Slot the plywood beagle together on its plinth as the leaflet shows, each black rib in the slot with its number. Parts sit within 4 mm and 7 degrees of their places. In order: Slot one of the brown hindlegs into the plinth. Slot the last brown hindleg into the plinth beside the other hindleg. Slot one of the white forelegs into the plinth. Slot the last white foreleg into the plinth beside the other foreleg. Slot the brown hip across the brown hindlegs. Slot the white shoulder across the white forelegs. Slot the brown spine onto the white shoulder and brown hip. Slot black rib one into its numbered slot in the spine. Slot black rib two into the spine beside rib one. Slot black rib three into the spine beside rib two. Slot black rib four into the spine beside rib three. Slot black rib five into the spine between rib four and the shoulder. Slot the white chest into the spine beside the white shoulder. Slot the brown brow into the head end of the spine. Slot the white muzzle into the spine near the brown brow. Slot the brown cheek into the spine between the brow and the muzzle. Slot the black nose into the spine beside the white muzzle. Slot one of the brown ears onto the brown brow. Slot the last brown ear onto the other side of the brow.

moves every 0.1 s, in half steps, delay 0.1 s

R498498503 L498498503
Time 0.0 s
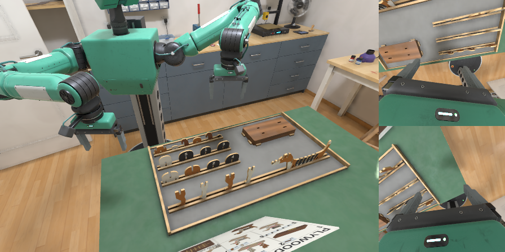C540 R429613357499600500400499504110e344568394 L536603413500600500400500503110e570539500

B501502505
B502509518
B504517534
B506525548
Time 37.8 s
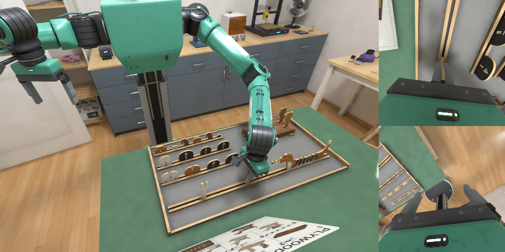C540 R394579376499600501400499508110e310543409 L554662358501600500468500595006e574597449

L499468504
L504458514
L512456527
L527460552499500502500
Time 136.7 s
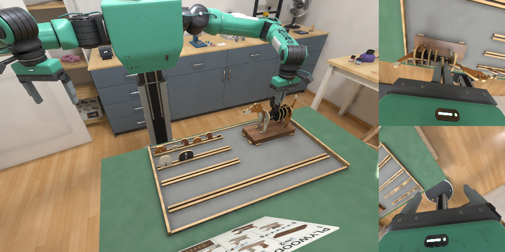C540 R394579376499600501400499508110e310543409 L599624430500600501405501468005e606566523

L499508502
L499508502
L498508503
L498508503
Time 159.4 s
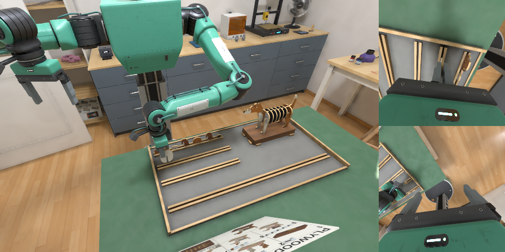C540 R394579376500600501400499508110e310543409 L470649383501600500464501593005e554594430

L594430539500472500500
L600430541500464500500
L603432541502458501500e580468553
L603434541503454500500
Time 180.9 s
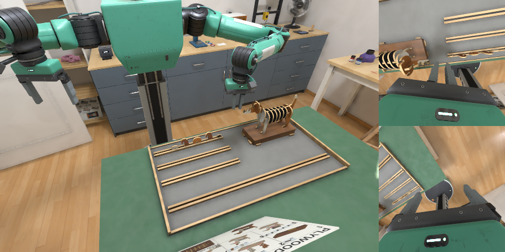C540 R394579376499600501400499508110e310543409 L545621417501600500400501505017e605571491

L389542486500558500500
L390544484499558502500
L390548484499560502500e449540413
L390550484500560500500
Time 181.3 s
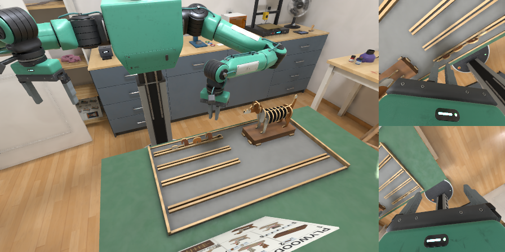C540 R394579376499600501400499508110e310543409 L521631414500600500412500548017e596582472

L392550485500558500500
L393554487499558502500
L396556486499554502500
L396558486499548502500
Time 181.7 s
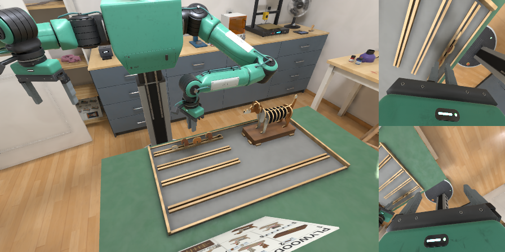C540 R394579376499600501400499508110e310543409 L496643410501600500442500582017e582590453

L406558487499538502500
L419558489500528500500
L441554494498518499500e447522471
L468546498497508500500
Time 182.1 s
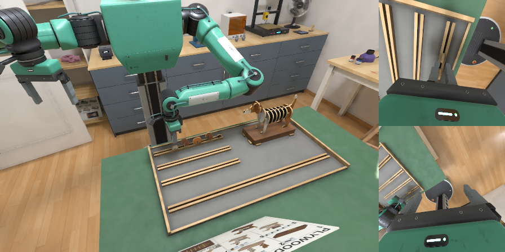C540 R394579376499600501400499508110e310543409 L476656407501600500466500594017e565598441

L490532500499502502500
L499518502
L503506502
hold
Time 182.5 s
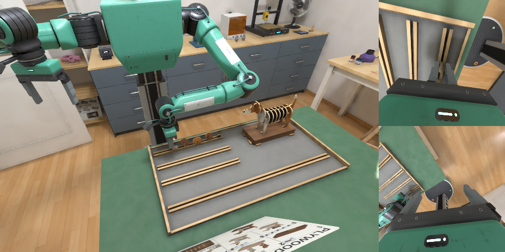C540 R394579376499600501400499508110e310542409 L474663407501600500468501595017e560601440

L502500501
hold
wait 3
L502498504
hold
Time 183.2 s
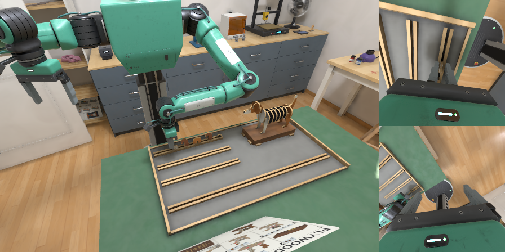C540 R394579376499600501400499508110e310543409 L474663407501600500468501595017e561601440

L503498502
hold
hold
L500504503
L500512503
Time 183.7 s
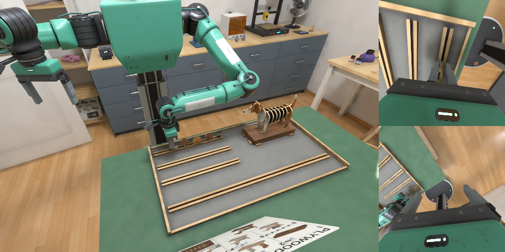C540 R394579376499600501400499508110e310543409 L474663407501600499468501595017e561601440

L502518501
L502520501
L503518502
L502512504
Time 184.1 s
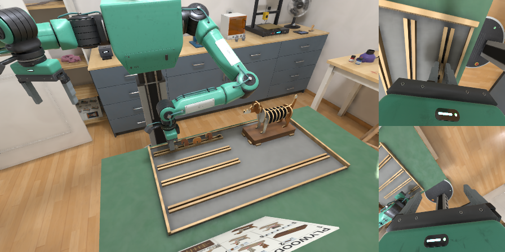C540 R394579376499600501400499508110e310543409 L474667407501600500468501595017e560603441

L500506503
hold
hold
L502498501500500500483
hold
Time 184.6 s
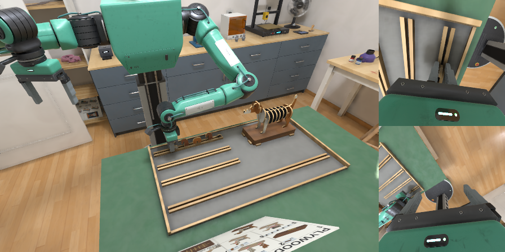C540 R394579376499600501400499508110e310543409 L474669407501600500468501595017e560604442

hold
hold
hold
hold
L500484503
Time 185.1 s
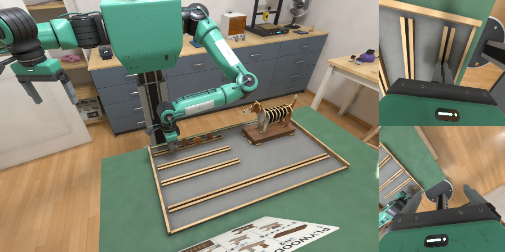C540 R394579376499600501400499508110e310543409 L474669407501600500468500595005e560604442

L502464504
L508440503500496500500
L516420505500492500500
L537406509500482500500
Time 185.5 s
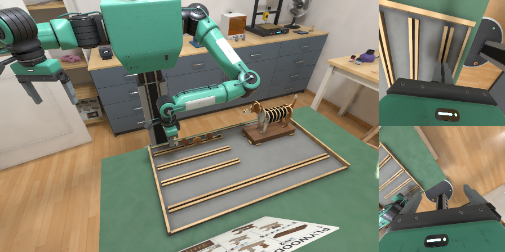C540 R394579376499600501400499508110e310543409 L476657407500600499465501594005e563599440

L561404510500470500500e553456514
L583416515500458500500
L596428517500450500500
L603440518500444500500
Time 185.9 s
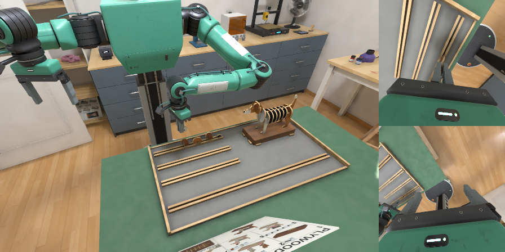C540 R394579376499600501400499508110e310543409 L492638409500600499439501579005e577591448

L607446516501442498500
L610452516503442500500
L613456518502440501500
L613460518500440500500
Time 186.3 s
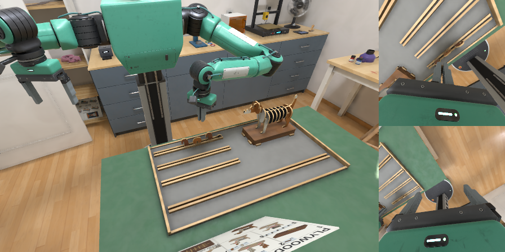C540 R394579376500600501400499508110e310543409 L516627412500600500410500544005e593584465

L613462518501442498500
L613464518501442498500e545454584
L612466517500442500500
L614466517500446500500
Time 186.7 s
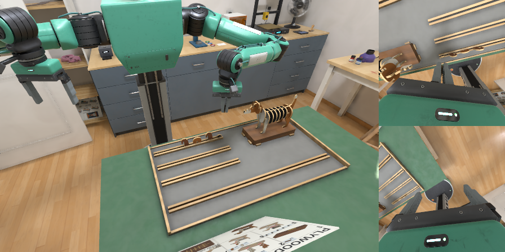C540 R394579376499600501400499508110e310543409 L539620415500600500400500506005e601577480

L609472517500452500500
L593480515500462500500
L573490512501474498500
L548502507500484497500
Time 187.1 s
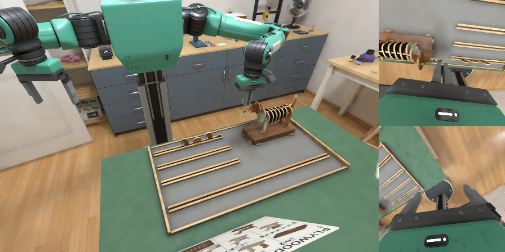C540 R394579376499600501400499508110e310543409 L563615418500600501404500471005e607567500

L522514505498492499500
L508514503
L500508503
L499504502
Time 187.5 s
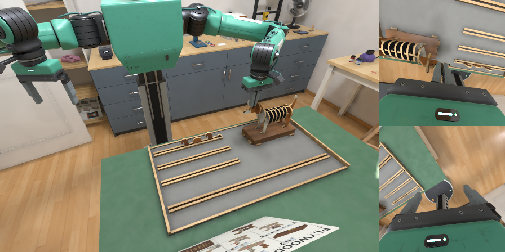C540 R394579376499600501400499508110e310543409 L566617419500600500405500468005e607567502

hold
hold
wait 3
L496498502
hold
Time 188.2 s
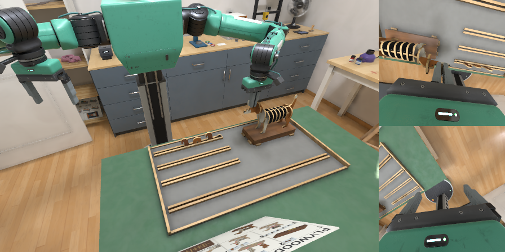C540 R394579376499600501400499508110e310543409 L566618419500600500405500468005e607567502

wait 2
L499500502
L499506502
L499510502
L499510502
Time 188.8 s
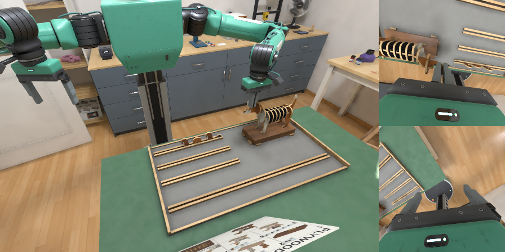C540 R394579376499600501400499508110e310543409 L565619419500600500405501468005e607568502

L499510502
L500510503
L500508503
L499508502
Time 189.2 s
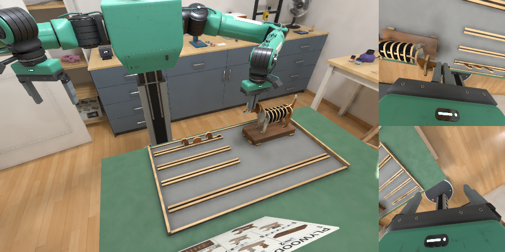C540 R394579376499600501400499508110e310543409 L565622419500600500405500468005e607569502

L499508502
L499510502
L500510503
L500510503
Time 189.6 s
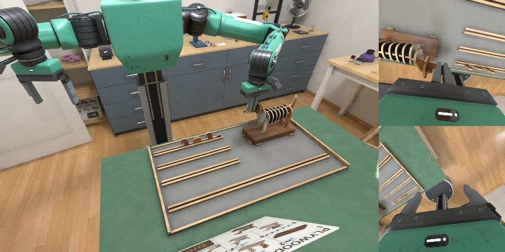C540 R394579376499600501400499508110e310543409 L565624418500600500405500468005e607569502

L500508503
L499508502
L499508502
L499506502
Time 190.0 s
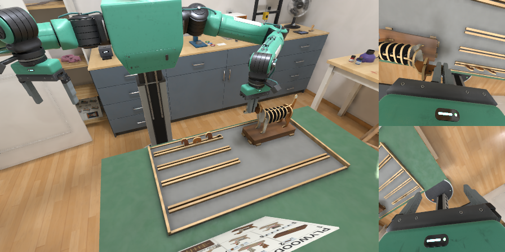C540 R394579376499600501400499508110e310543409 L565626419500600500405500468005e607570502

L500504503
hold
hold
hold
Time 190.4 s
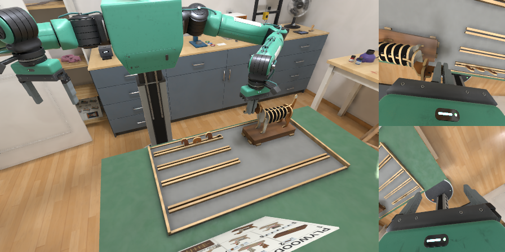C540 R394579376499600501400499508110e310543409 L565627419500600500405500468005e607570502

L499498502500500500510
L499498502500500500507
hold
hold
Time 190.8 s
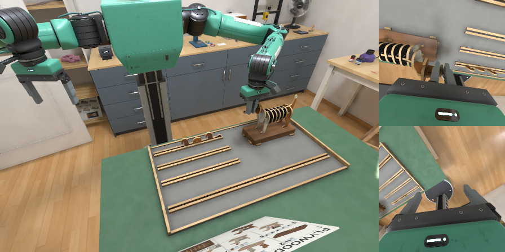C540 R394579376499600501400499508110e310543409 L565627419500600500405500468012e607570502

L499490502
L499478502
L498466503500504500500
L492460504500508500500
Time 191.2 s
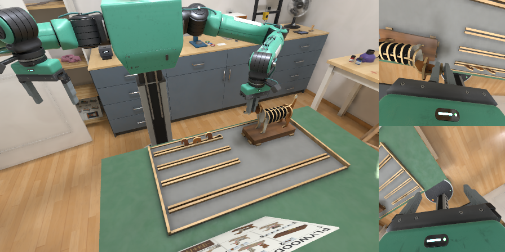C540 R394579376499600501400499508110e310543409 L565623419500600500405500469012e607569502

L476466501500520500505
L457482499500540500500e496502469
L436502497500552500500e492512455
L413520497500556500500e488526444
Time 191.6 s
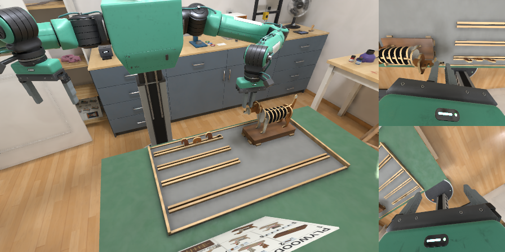C540 R394579376499600501400499508110e310543409 L558619418500600500401500490017e607569499

L403530497500556500500
L400536497500556500500
L400542497500558500500
L403546497500558500500
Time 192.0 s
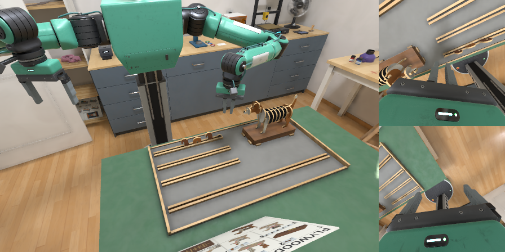C540 R394579376499600501400499508110e310543409 L537626417501600500405500533017e603576486

L404552498500556500500
L407556498499556502500
L414560498499556502500
L419566499499558502500e455536444
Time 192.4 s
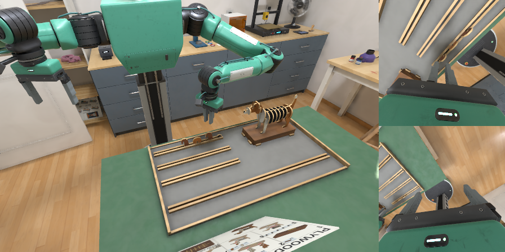C540 R394579376499600501400499508110e310543409 L516638416500600500429500570017e594586471

L432568499500556500500
L448566497500550500500
L467556500499538502500
L486542502499522502500
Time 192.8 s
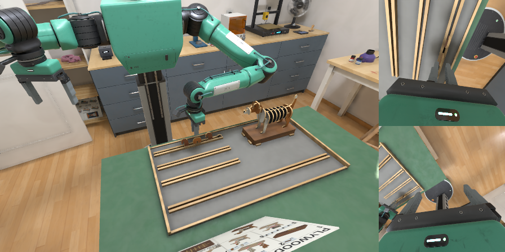C540 R394579376499600501400499508110e310543409 L501655416501600500465500594017e584595460

L498528503
L502516501
L502508501
hold
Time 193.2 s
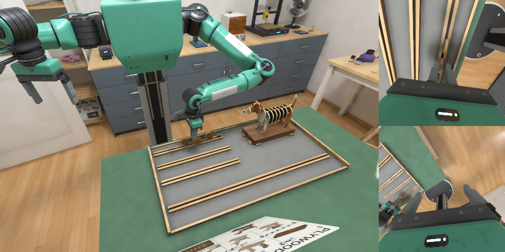C540 R394579376499600501400499508110e310543409 L501659416500600500468500595017e583597460

L500498503
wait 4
L503498502
hold
hold
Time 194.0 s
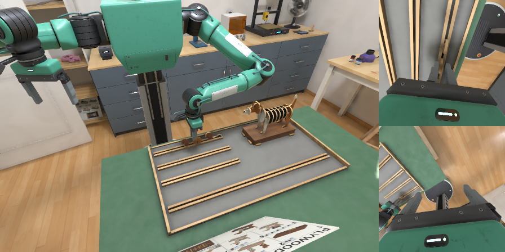C540 R394579376499600501400499508110e310543409 L501659416500600500468500595017e583597461

L500500503
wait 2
L500504503
L502510504
L503518502
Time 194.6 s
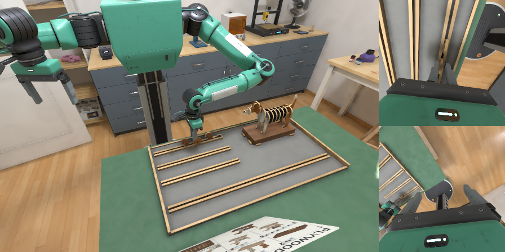C540 R394579376499600501400499508110e310543409 L501660416500600500468500595017e583597461

L502520501
L502518501
L502514501
hold
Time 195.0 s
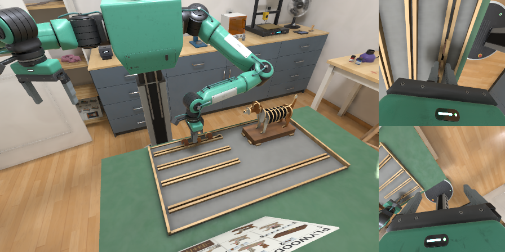C540 R394579376499600501400499508110e310543409 L502664416500600500468500595017e582599462

hold
L500498503498502499483
hold
L499498502500500500500
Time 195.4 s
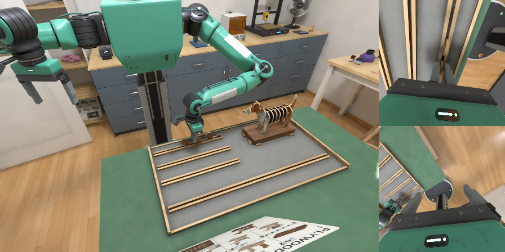C540 R394579376499600501400499508110e310543409 L502665416501600499468501595005e582599462

hold
hold
hold
L502482501
L503462502500498500500
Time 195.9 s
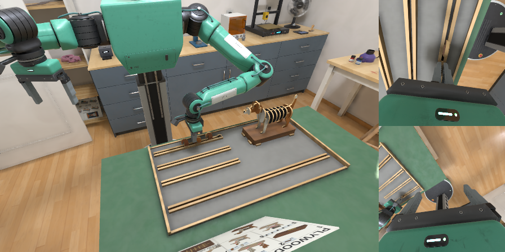C540 R394579376499600501400499508110e310543409 L501664416501600500468500595005e582599461

L513436503500488500500
L529416505500476500500
L553408507500460500500
L577410510500446500500e550448543
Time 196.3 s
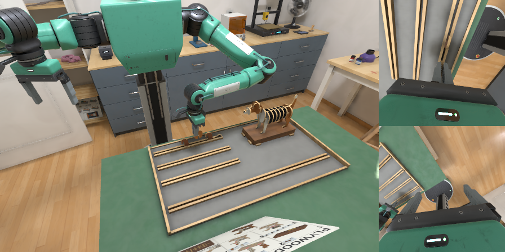C540 R394579376499600501400499508110e310543409 L504652416500600500459501591005e586594462

L592414509500438500500
L599422510500438500500
L602428510502438501500
L603430508502438501500
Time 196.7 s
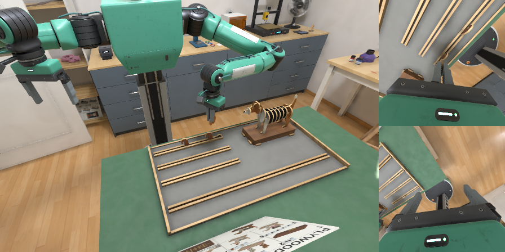C540 R394579376499600501400499508110e310543409 L523633417500600499424501565005e597583474

L605432509501438498500
L607434511501438498500
L607436511500438500500
L603440508500438500500
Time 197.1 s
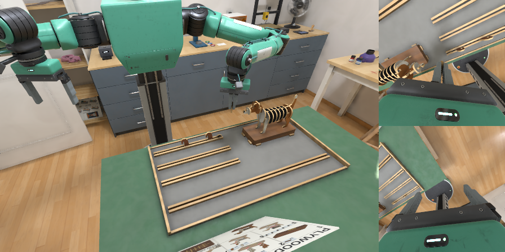C540 R394579376499600501400499508110e310543409 L547618419500600501402500522005e605571491

L591452508501440498500
L572468506501446498500
L545490505500462500500
L523508503498480499500
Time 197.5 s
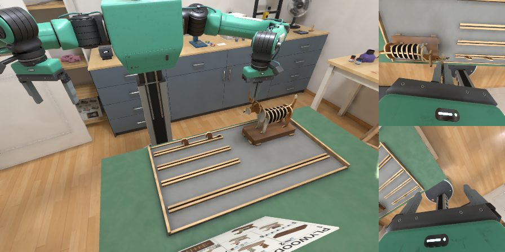C540 R394579376499600501400499508110e310543409 L567608420500600501403500477005e608564502

L507512501e500498503
L500510503500498500500e500496497
hold
L499500502
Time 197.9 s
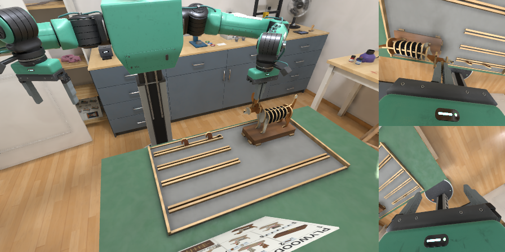C540 R394579376499600501400499508110e310543409 L570610420500600501405500468005e608563505

hold
hold
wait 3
L496498502
hold
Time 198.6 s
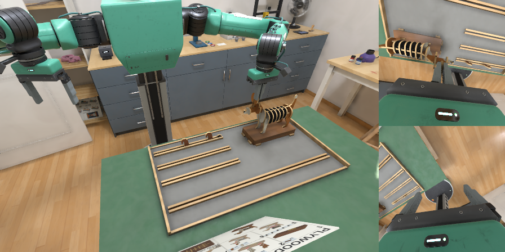C540 R394579376499600501400499508110e310543409 L570610420500600501405500468005e608563505

hold
hold
L500502503
L500506503
L499510504
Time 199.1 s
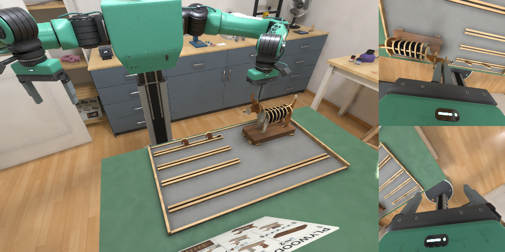C540 R394579376499600501400499508110e310543409 L570611420500600501405500468005e608563504

L498510503
L499510502
L499510502
L500508503
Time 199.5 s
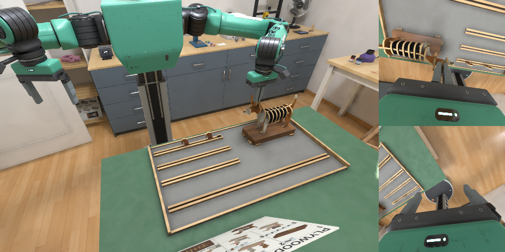C540 R394579376499600501400499508110e310543409 L570613420500600501405500468005e608564505

L500508503
L499510502
L499510502
L499508502
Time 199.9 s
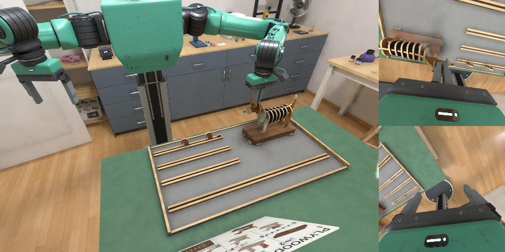C540 R394579376499600501400499508110e310543409 L570616420500600501405500468005e608564505

L500508503
L500510503
L499510502
L499510502
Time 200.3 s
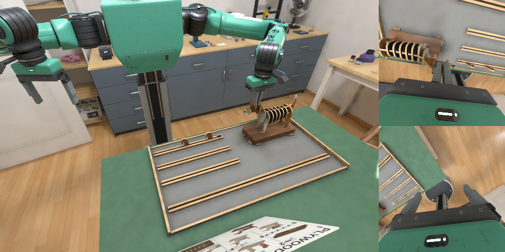C540 R394579376499600501400499508110e310543409 L570618420500600501405500468005e608565505

L500510503
L500508503
L499508502
L499510502
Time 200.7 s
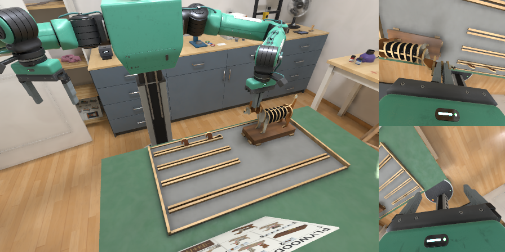C540 R394579376499600501400499508110e310543409 L570620420500600501405500468005e608566505

L499510502
L499508502
L500506503
hold
